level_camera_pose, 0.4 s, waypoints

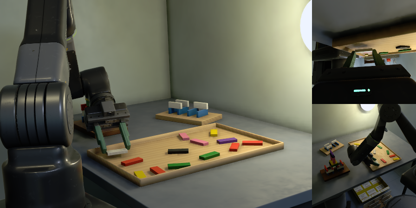R -121 362 1241, 26 62 -74, 94 -1 33, 51. Camera 1194, -1 20 98, 100 5 0
R470590560526562426594499533051

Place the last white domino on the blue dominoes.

R482582579535578449594470518045
